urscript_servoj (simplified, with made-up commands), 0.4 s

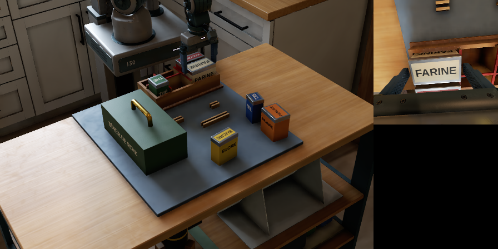R joints -39 16 -28 133 14 33 -4, 405 84 107, 1 0 -100, 7 -100 0, 107. Torso joints 547. Base. Camera 1726 -684 1015, -70 38 -60, 49 87 -3
servoj([-0.6775, 0.2862, -0.4872, 2.3177, 0.2430, 0.5767, -0.0653])
rq_move(8)
set_torso([0.547])
set_base([0.000, 0.000, 0.0000])

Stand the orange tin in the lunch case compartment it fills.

servoj([-0.6768, 0.3496, -0.5227, 2.0782, 0.2464, 0.7731, -0.0386])
rq_move(91)
